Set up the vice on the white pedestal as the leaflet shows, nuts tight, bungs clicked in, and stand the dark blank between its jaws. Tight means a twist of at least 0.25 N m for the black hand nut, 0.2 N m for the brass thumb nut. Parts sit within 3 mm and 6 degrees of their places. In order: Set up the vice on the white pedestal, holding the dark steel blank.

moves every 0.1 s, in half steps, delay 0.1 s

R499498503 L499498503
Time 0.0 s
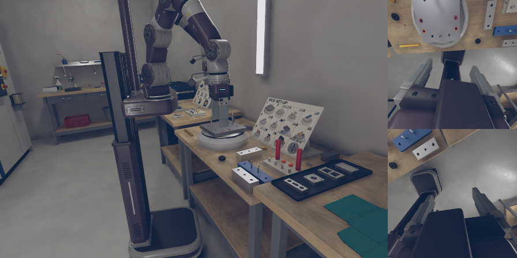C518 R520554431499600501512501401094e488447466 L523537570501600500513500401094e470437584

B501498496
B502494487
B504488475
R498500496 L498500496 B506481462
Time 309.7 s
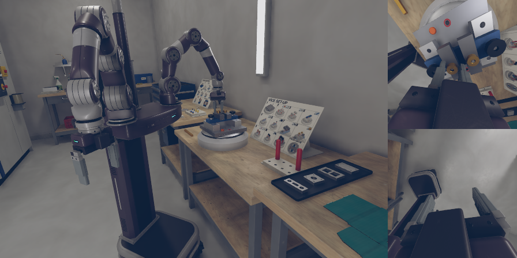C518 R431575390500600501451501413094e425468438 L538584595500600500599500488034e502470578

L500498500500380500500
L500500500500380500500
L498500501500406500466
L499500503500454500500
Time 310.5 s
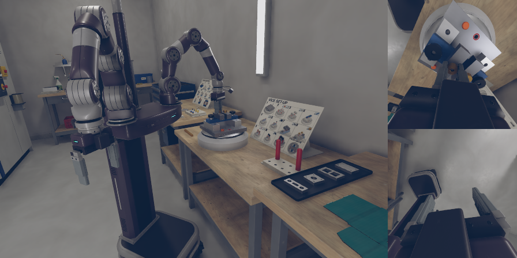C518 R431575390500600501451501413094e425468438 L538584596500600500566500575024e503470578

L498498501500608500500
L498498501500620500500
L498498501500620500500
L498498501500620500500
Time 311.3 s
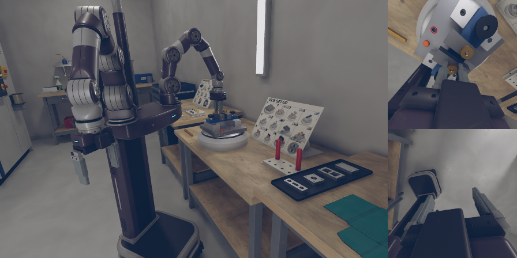C518 R431575390500600501451501413094e425468438 L538584596500600501567500426024e502470578

L498498501500622500500
L498498501500622500500
L498498501500620500500
L496498502500620500500
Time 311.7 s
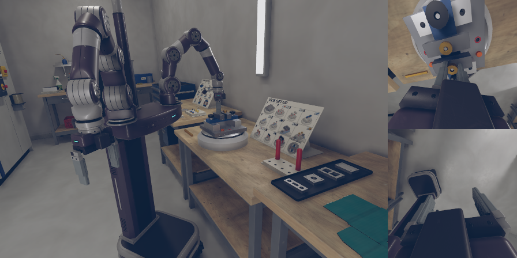C518 R431575390500600501451501413094e425468438 L538584595501600501484501401024e502470578

L496498502501620502500
L496498502501620502500
L496498502500620500500
L499498503500620500500
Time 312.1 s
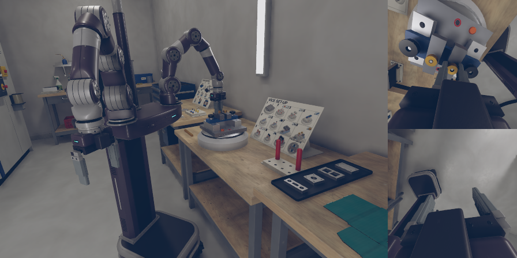C518 R431575390500600501451501413094e425468438 L538584595501600501413501451024e503470578

L499498503501620502500
L499498503500622500500
L499498503500620500500
L499498503500620500500
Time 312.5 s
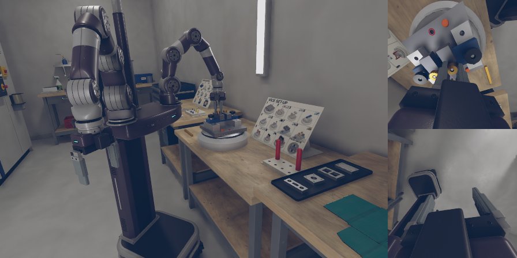C518 R431575390500600501451501413094e425468438 L538584595501600500407500538024e503470578

L499498503500594500500
L499498503500546500500
L499498503500512500500
hold
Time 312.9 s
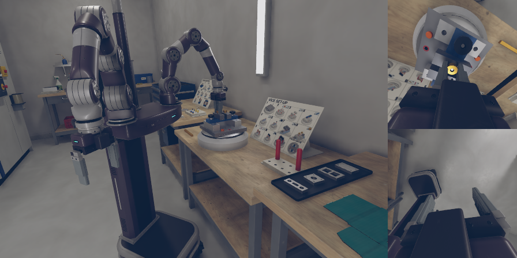C518 R431575390500600501451501413094e425468438 L538584595500600500440500580024e503470578

hold
L499498503500500500510
hold
hold
hold
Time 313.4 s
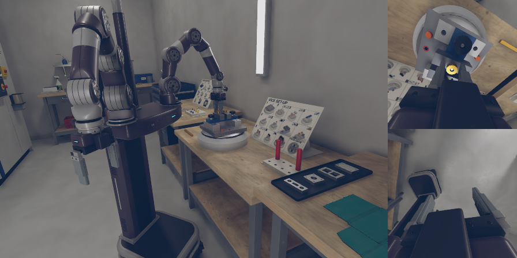C518 R431575390500600501451501413094e425468438 L538584596500600500440500580034e503470578

L500500500500472500500
L500500500500424500500
L498500501500392500500
L498498501500382500500
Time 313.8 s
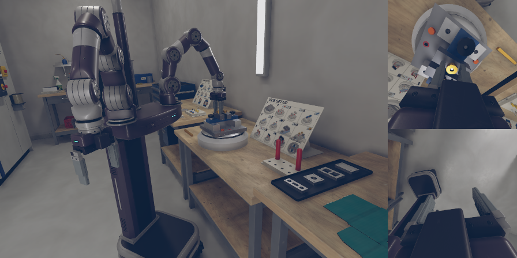C518 R431575390500600501451501413094e425468438 L538584596500600500422500562034e503470578

L498498501500378500500
L500498500500378500500
L500500500500380500500
L500500500500380500500
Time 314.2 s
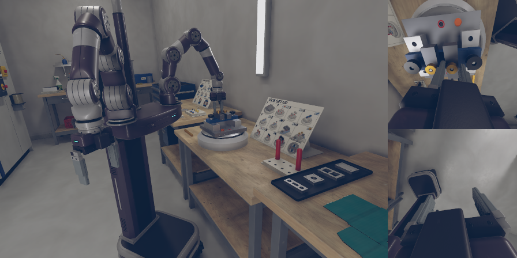C518 R431575390500600501451501413094e425468438 L538584596501600500402501478034e503470578

L498500501500378500500
L498498501500380500500
L498498501500380500500
L500498500498380501500
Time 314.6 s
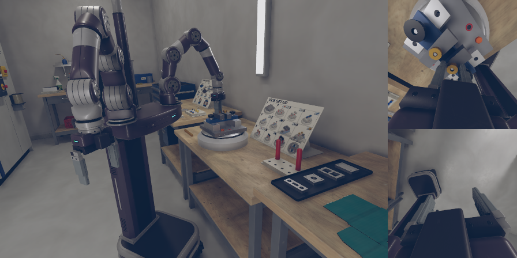C518 R431575390500600501451501413094e425468438 L538584596501600501456501410034e503470578

L500500500498380501500
L500500500500380500500
L498498501500380500500
L498498501500380500500
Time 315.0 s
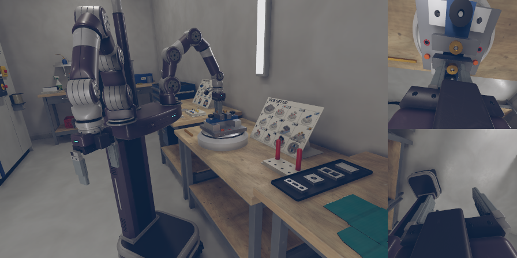C518 R431575390500600501451501413094e425468438 L538584595500600500543500410034e503470578

L500500500500380500500
L500500500500380500500
L499498503500380500500
L499498503500378500500
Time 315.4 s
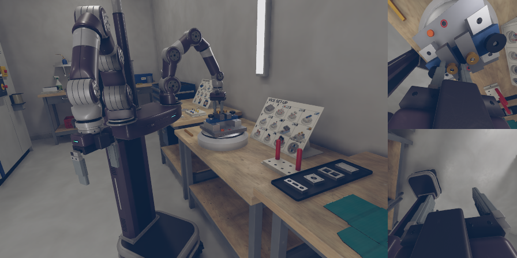C518 R431575390500600501451501413094e425468438 L538584595500600500597500477034e503470578

L500498500502380499500
L500500500502380499500
L498500501500406500466
L498498501499452498500
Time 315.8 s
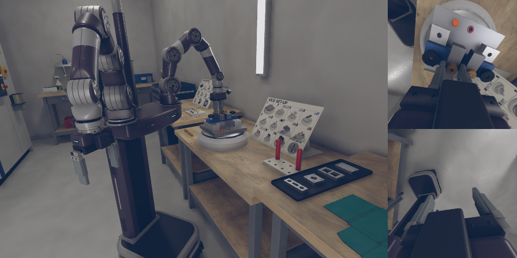C518 R431575390500600501451501413094e425468438 L538584596500600501579500562034e503470578

hold
L500498500500500500500
L500498500500528500500
L500498500500576500500
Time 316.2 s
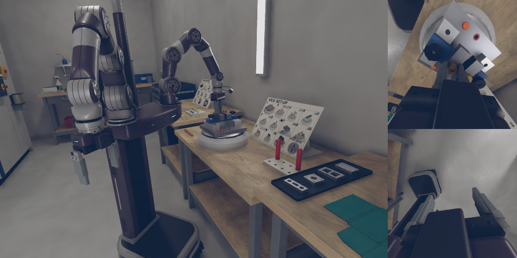C518 R431575390500600501451501413094e425468438 L538584596500600500564500577024e503470578

L500498500500608500500
L500498500500620500500
L498498501500620500500
L498498501500620500500
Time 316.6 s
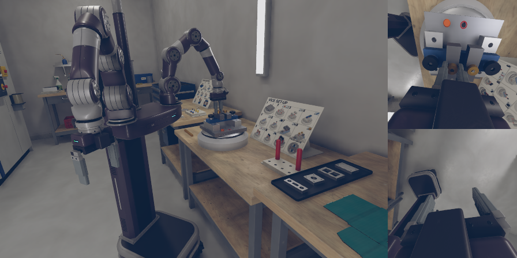C518 R431575390500600501451501413094e425468438 L538584596500600501598500518024e503470578

L498498501500620500500
L498498501500622500500
L498498501500622500500
L498498501500620500500
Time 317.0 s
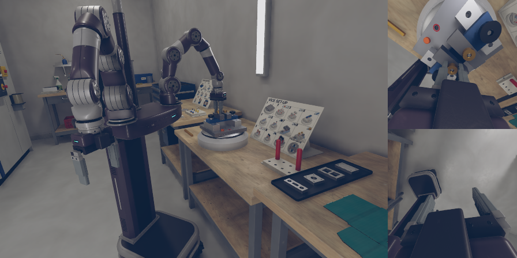C518 R431575390500600501451501413094e425468438 L538584596501600500575500434024e503470578

L498498501500620500500
L498498501500620500500
L496498502500620500500
L496498502500620500500
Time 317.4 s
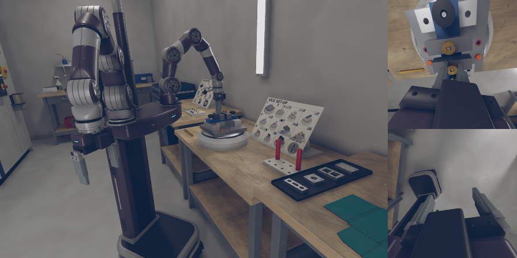C518 R431575390500600501451501413094e425468438 L539585595501600500495500400024e503470578

L496498502501622502500
L496498502500620500500
L497498503500620500500
L497498503500620500500
